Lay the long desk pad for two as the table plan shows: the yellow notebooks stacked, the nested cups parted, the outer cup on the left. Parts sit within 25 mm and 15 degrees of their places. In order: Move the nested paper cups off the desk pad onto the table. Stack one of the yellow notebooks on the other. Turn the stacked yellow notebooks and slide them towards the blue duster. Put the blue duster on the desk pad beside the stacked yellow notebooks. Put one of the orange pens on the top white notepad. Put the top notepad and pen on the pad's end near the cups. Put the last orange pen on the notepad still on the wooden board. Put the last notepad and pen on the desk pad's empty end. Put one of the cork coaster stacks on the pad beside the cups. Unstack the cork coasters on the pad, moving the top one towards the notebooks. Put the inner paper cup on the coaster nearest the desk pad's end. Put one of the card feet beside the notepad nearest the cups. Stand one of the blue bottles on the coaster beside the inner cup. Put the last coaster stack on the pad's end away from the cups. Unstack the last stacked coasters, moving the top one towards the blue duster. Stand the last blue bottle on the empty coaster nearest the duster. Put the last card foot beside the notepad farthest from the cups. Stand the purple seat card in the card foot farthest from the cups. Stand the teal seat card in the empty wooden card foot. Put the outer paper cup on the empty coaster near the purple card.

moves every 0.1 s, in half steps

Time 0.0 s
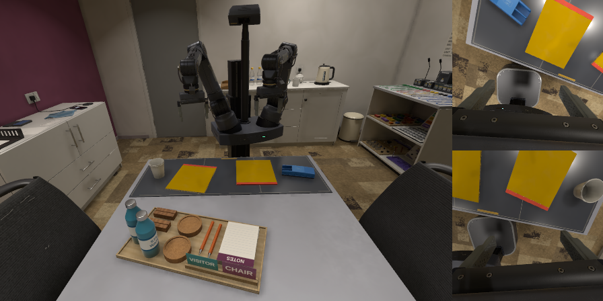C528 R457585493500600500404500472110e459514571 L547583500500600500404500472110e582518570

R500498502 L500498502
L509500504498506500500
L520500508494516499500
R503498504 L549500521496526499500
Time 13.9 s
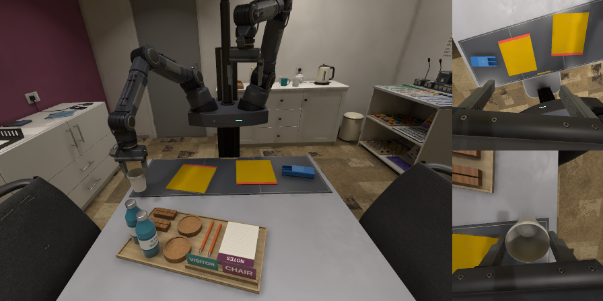C528 R403621425500600501400500502069e414515490 L515541468500600500406500535110e559469532

R488538430
R494536458498500500500
R496532480
R498526494
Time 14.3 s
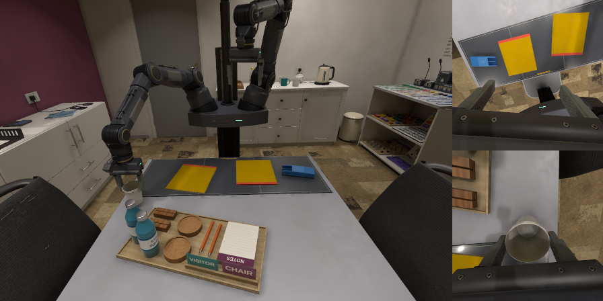C528 R402629417500600500400500502069e415531484 L515541468500600500406500535110e559469532

R500522500
R500512502
hold
hold
R502500502500500500519
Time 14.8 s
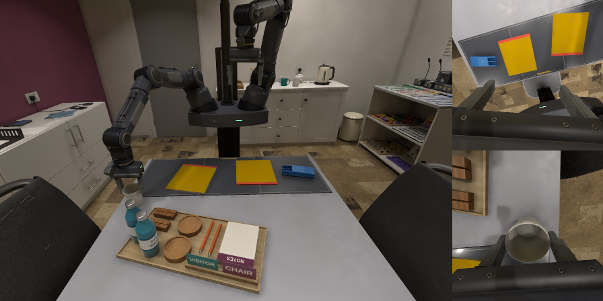C528 R402632417500600500400500502069e416534484 L515541468500600500406500535110e559469532

hold
hold
R502498502
R502492502
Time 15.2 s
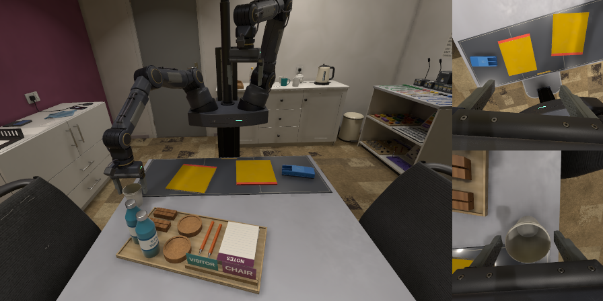C528 R402632417500600500400500502088e416534484 L515541468500600500406500535110e559469532

R502474502
R502456504 L502500502500504500500
R512444510 L502500502500520500500
R526440518500500500492 L502502502500538500500
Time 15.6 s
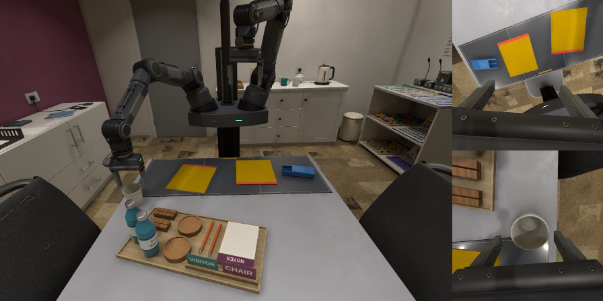C528 R404622418500600500400500502088e416527485 L515541468500600500410500544110e559469532

R556440532 L504508498502550498500
R584438545502500500500 L508516494502558498470
R604444555504502500500 L512526488500558500500
R610456559 L514534482500556500500
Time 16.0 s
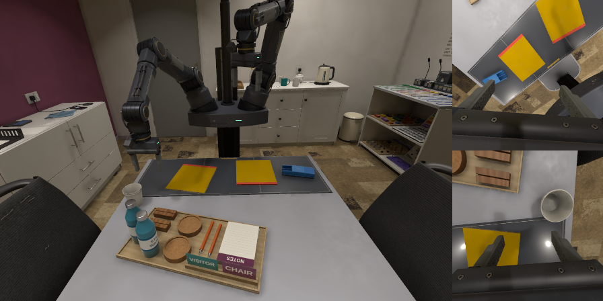C528 R422611427500600501400500502080e422509490 L517546465501600501436500577110e560471529

R614468557 L518546474500556500500
R614478553 L522558466498556500500
R616488553e546464514 L526572460498558500500
R620496555e550472510 L528584454498560500500
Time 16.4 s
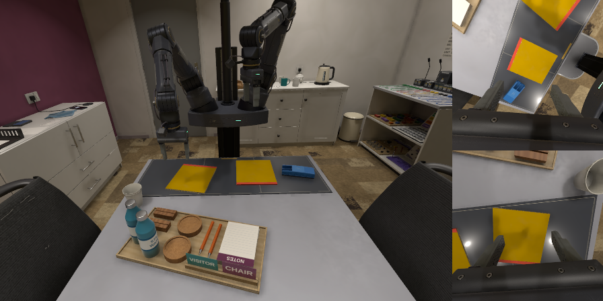C528 R447607439500600501400500503080e432497495 L522560457502600501475500597080e560474521

R616506553 L528592452498562500500
R618512555498500500500 L528600452500566500500
R612520559 L526600456500564502500
R608526561 L522600460498564502500
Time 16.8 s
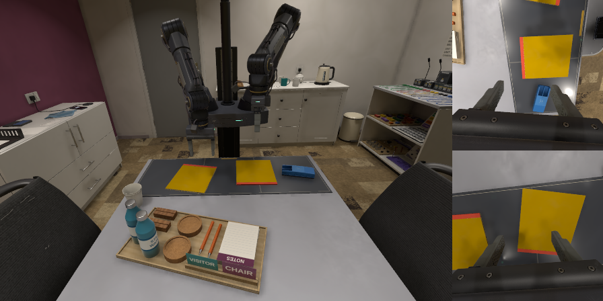C528 R472610451499600500400499503080e446493497 L527582447501600501523499597080e561483507

R604532565 L516598464498564502500
R602534569500502498500 L512596470498564500500
R597538571 L506592476498564500500
R597542577 L502592480498566502500
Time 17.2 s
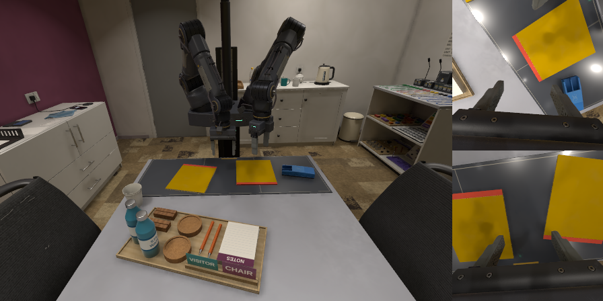C528 R494619466500600500400500504080e464494498 L530603440501600500566499575080e563496495

R593542577498500500500 L500588484498564502500
R593546581 L498588488498564500500
R589548581 L494586492500562500500
R585546581 L494582494500560500500
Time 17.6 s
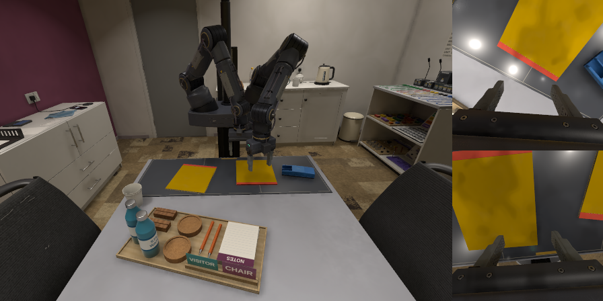C528 R514629483499600500400499504080e485499503 L529622438500600501593500537080e565511486

R581544577 L492578496498558500500
R575542575 L490574498498556500500
R556532558 L494556498500542500500
R540522540 L494538500500530500500
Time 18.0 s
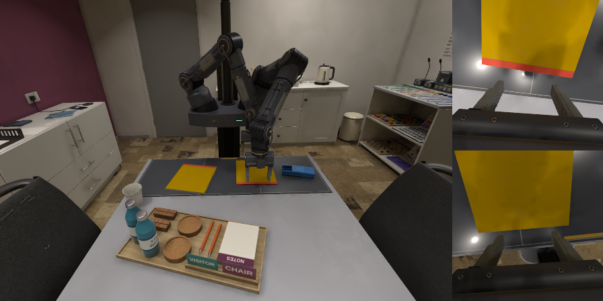C528 R528637497499600499400499504080e502505511 L528637437500600501600500501080e564523480

R520512522 L496518500498516500500
hold
R498498502
R498498502
hold
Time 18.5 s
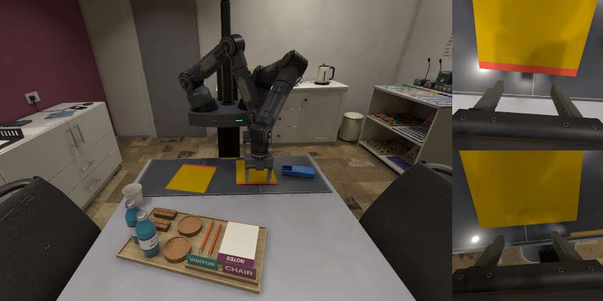C528 R530638498500600500400500504080e504507513 L528638436500600500600500496080e564525480

hold
L496498502
L494498502
hold
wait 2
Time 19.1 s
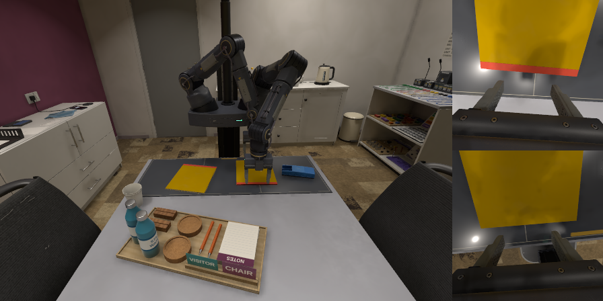C528 R530638498500600500400500504080e504507513 L527638436500600500600500496080e564525480

R496516502 L500514502
R494530504 L500530504
R494530504 L500532504
R498520500 L500520502
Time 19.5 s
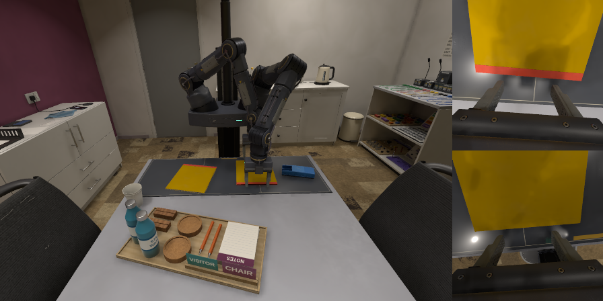C528 R530643499500600500400500504080e506511512 L527643437500600500600500496080e563529479

R498510494 L500510508
R498504490 L498502514
R498500488 L498498516
R498496488 L498496514
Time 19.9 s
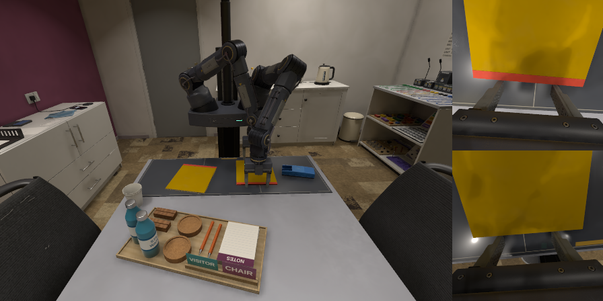C528 R529645497500600500400500504080e506513510 L527645439500600500600500496080e563529479

R498492492 L500492510
R500486492 L498488512
L498492512
hold
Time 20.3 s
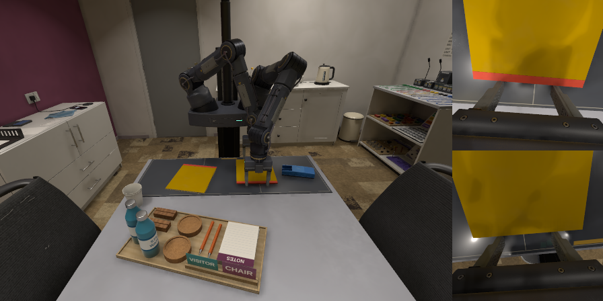C528 R529644497500600501400500503080e505512509 L527643439500600498600500496080e564527479

hold
R496484492 L498488512504498500500
R492474492498496500500 L498478512504496500500
R484476492498492498500 L500480512504492498500
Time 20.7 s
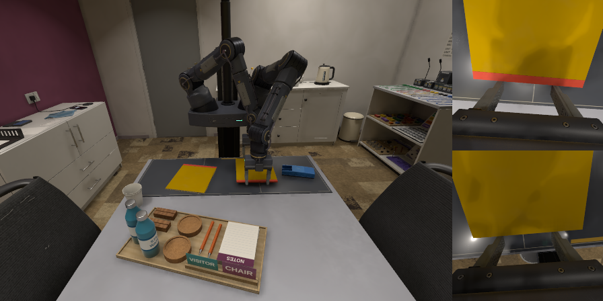C528 R529641497499600501400499502080e503509509 L527640439499600498600501498080e564525480

R474486490496488498500 L500490510504486498500
R462492488496480500500 L500496510504480500500
R450494486496474500500 L500498510504474500500
R440496484498468498500 L498500512504468500500
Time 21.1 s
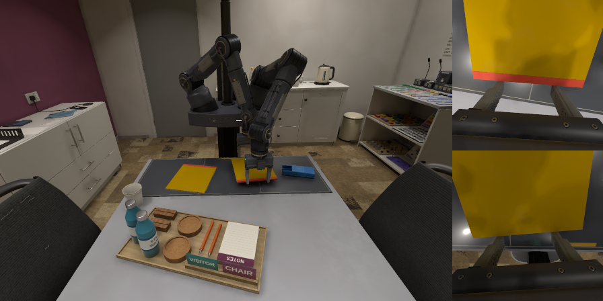C528 R521640496499600501401499488080e499507507 L528639439500600498599500512080e563523480

R434496482498466498500 L498500514504464500500
R434496478496464498500 L498500518504464500500
R436496476496464498500 L498498520502464500500
R438496474496464500500 L494500522504464500500
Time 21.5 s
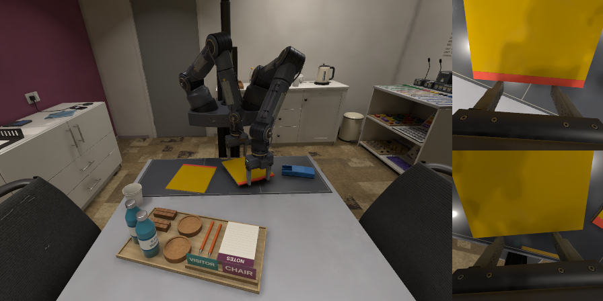C528 R506640493500600502408500461080e489505500 L529639440500600498592500539080e561521481

R440496472496464500500 L492500524504464500500
R440496470496464498500 L492500526504464500500
R442496468496464498500 L490498528502462502500
R444498466496464498500e436500472 L486498528502464502500
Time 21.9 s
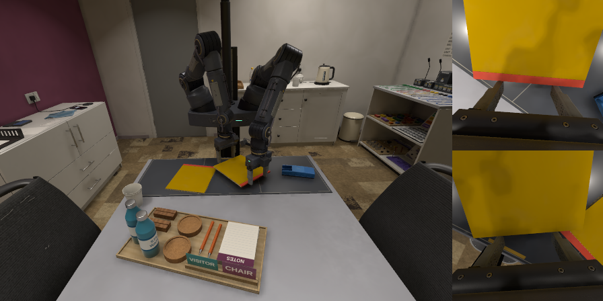C528 R492640488499600501422500437080e477504494 L529639443500600498578501563080e559518481

R446496464496464498500 L486498530504464502500
R448496462498464498500 L482500532504462500500
R452496462498464498500 L482498532502464500500
R454498460496464498500 L478498534502464502500
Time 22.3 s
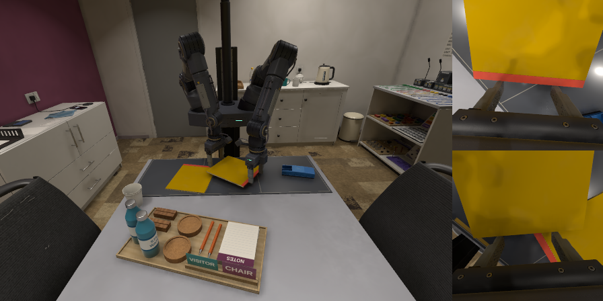C528 R480640482499600502443501418080e461505489 L527639448501600499558500582081e554515482

R456496460496464498500 L476498534502464502500
R460496460496464496500 L474498536502464502500
R460496458496464496500 L470498536502462502500
R464496458498464498500 L468498536502462502500
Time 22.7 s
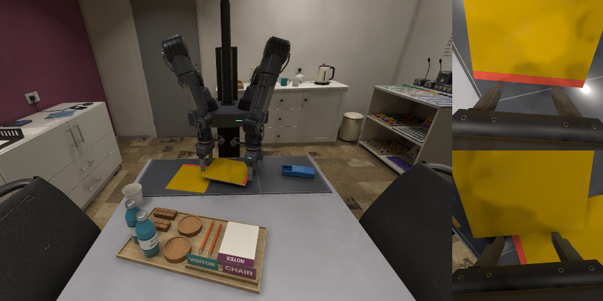C528 R469640474499600501468501405080e445507486 L523639455501600499533500595080e547512484

R468498458498464498500 L466498534502464504500
R470498458498464496500 L464498536502462504500
R472496458498464496500 L460496536500462502500
R474496458496464498500 L458496534500464502500
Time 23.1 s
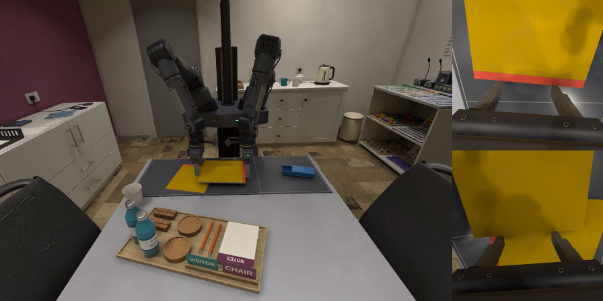C528 R460640465499600501495501400080e431512486 L518639462502600500505500600080e538509486

R478496460496464498500 L456498534500464504500
R482496460498464496500 L454498534500464504500
R484498462500464496500 L452496532500464504500
R486498462498464498500 L448496532500464504500
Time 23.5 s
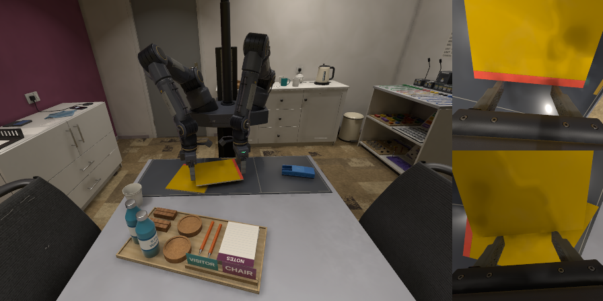C528 R453639456499600501522501403080e422516487 L510639469501600500478501598081e527507489

R490498464498464498500 L446498532500462504500
R492498466500464496500 L444498530500464502500
R492498468500464496500 L440496526500464504500
R496498468500464496500 L438496524498462504500
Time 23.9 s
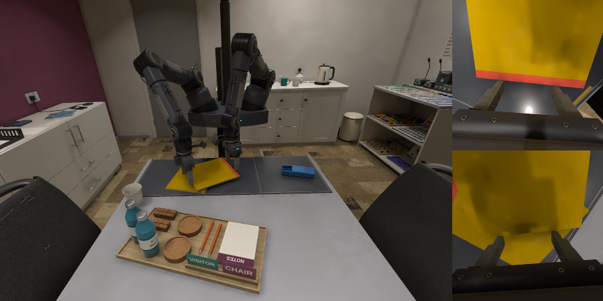C528 R449639448499600500549501413080e417521487 L500640476502600501452500588080e515506494

R498498470500466498500 L440496522498462504500
R500498474500466498500 L438498520498462504500
R502498476500466498500 L436498518498462504500
R502498478502464498500 L432496518498460504500
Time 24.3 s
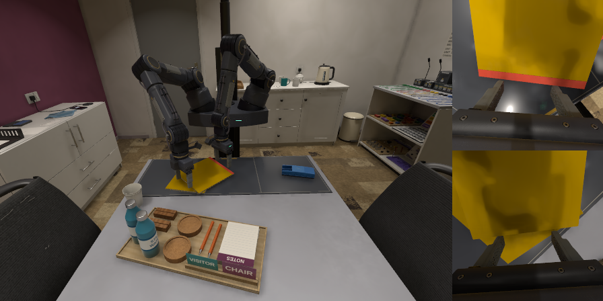C528 R447639441499600499571500430080e414526486 L488640481502600501431501572080e505507501

R504498480502464498500 L432496514498460504500
R506500482502464498500 L430496512498460504500
R506500484502466498500 L430496510498460504500
R506500488502466498500 L428496509496460504500
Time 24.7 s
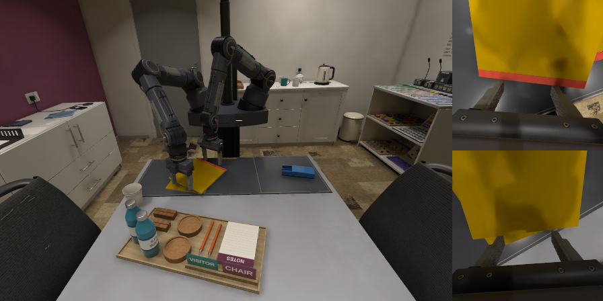C528 R446639435499600499588500452080e414530485 L475640485501600501413500550080e495509508

R506500492502468498500 L434496504496462502500
R508500496502472498500 L442496500498466502500
R508500498502478498500 L450498498498472504500
R508508502502486500500 L464504496496480504500
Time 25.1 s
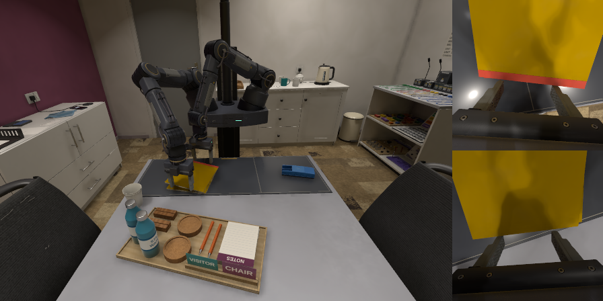C528 R446639432500600499596500473080e413532485 L463640487501600502404501529080e487512515

R506514506504490500500 L474510496496484502500
R506516508 L486514494
R504516508 L494514494
R502512500502502500500 L500508502
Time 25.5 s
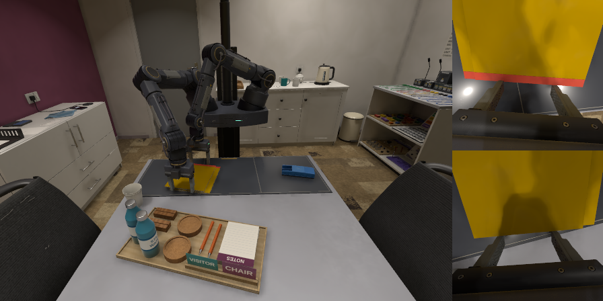C528 R447643431500600499598500478080e414535484 L460642487502600501403501524080e484515516

R500504494 L502506510498496504500
R500498492 L502504512
hold
hold
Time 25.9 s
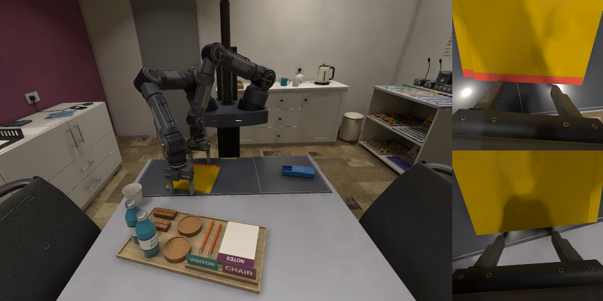C528 R447643430500600500597500478080e415537483 L460643488501600500403501523080e484515517

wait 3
R504498502
Re498506500
hold
hold
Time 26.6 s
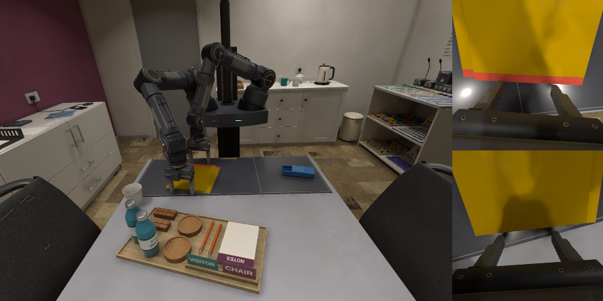C528 R447643430500600500597500477080e414538483 L460643488501600499403501523080e484515517

R502482502 L502488506
R500466502500502500500 L502474506502502502500
R498462506500514500500 L504462496500514502500
R494466510500528500500 L510460488500528500500
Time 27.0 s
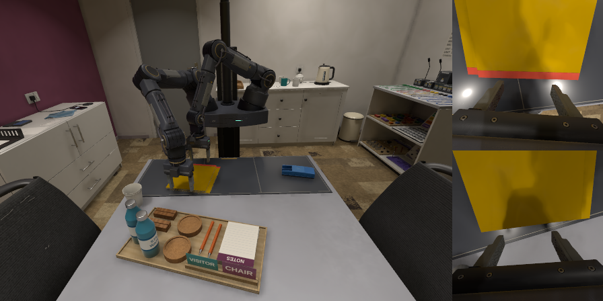C528 R447638430500600500596500473080e413533485 L460638488500600500404500527080e486511517

R488468516500542500500 L514456478500542500500
R482466524502552500500 L518456470498552500500
R476466534502558498500 L524460462498558500500
R470468540502562498500 L532466454500560500500
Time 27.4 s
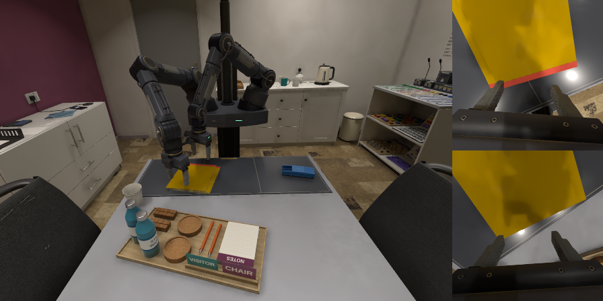C528 R443631435501600501580500440080e411524488 L464629481500600499420501560080e494504512

R468476548502560498500e472462530 L538476448500560500500e552492456
R464484556502560498500e470464534 L544484442500562500500e552500452
R462496562502560498500 L544498442500562500500
R466504562502560498500 L546512442500560500500
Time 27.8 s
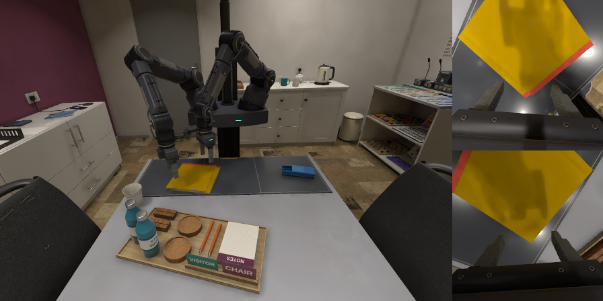C528 R435628446503600501545499411080e405515496 L472626469500600500455500589080e506504502

R472516562502560498500 L546524446500560502500
R474526560500560500500 L544532452500558502500
R480532558500556500500 L538538458498556504500
R486532550500550500500 L532540464498550504500
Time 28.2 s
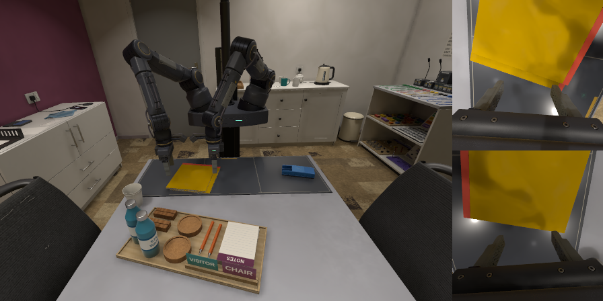C528 R429634459504600500502499400080e404511499 L481633458498600500498500600080e517512490

R490526538502538500500 L526532474500538502500
R492520528502528500500 L518522482500526502500
R498510516500514500500 L510510492498514502500
hold
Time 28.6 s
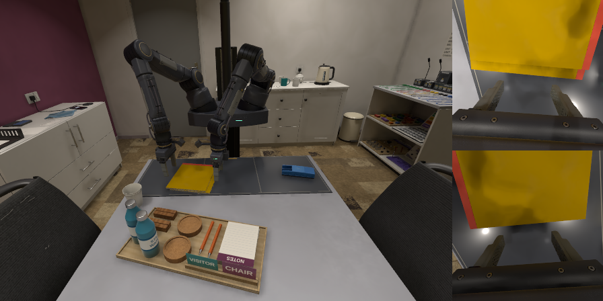C528 R427638465504600499480500402080e405511498 L485638453497600501520500598080e522517486

L502498502500500500500
hold
hold
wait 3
L504500502
